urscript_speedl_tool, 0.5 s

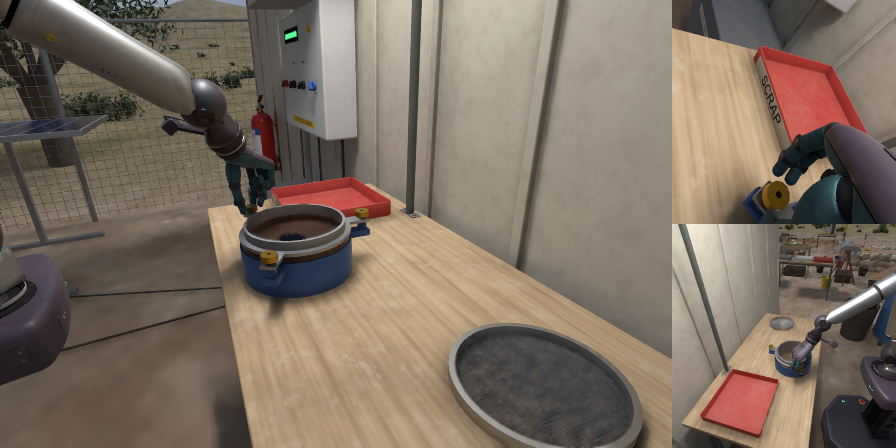R -190 255 740, -1 100 -1, 36 1 93, 35, tips 15 22 124, 24 72 125, 6 71 125, -10 40 66, -22 39 59. Base. Camera 1162, -2 39 92, 100 4 0

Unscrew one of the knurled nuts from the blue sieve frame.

speedl(in_tool([0.000, 0.000, 0.001, -0.01, 0.01, 0.93]), a=5)
rq_move(163)
set_thumb([0.000, 0.000, 0.000])
set_index([0.000, 0.000, 0.000])
set_middle([0.000, 0.000, 0.000])
set_ring([0.000, 0.000, 0.000])
set_little([0.000, 0.000, 0.000])
set_base([0.000, 0.000, 0.000])
